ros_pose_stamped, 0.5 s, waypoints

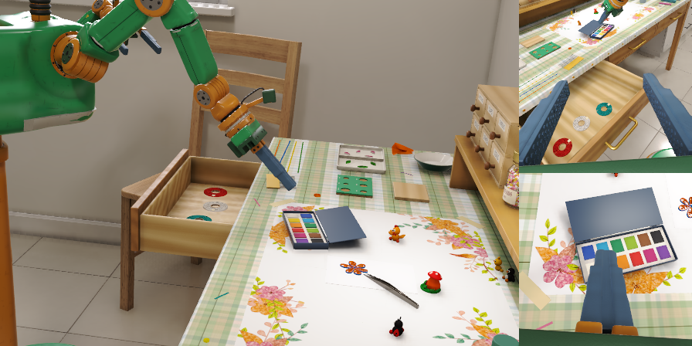R 340 -507 210, 45 -55 -71, -77 -64 1, 0. L 332 85 374, -1 -95 -32, -100 1 2, 80. Camera -450 -1423 643, 58 74 -33, 80 -60 6
right_pose: {position: {x: 0.3397, y: -0.5066, z: 0.2097}, orientation: {x: 0.839, y: -0.388, z: 0.344, w: 0.167}}
right_gripper: {position: 0.0000}
left_pose: {position: {x: 0.3318, y: 0.0849, z: 0.3742}, orientation: {x: 0.575, y: -0.573, z: 0.406, w: 0.420}}
left_gripper: {position: 0.0800}

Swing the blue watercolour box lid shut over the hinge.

right_pose: {position: {x: 0.3407, y: -0.5070, z: 0.2058}, orientation: {x: 0.838, y: -0.389, z: 0.345, w: 0.167}}
left_pose: {position: {x: 0.3311, y: 0.0850, z: 0.3743}, orientation: {x: 0.574, y: -0.573, z: 0.407, w: 0.421}}
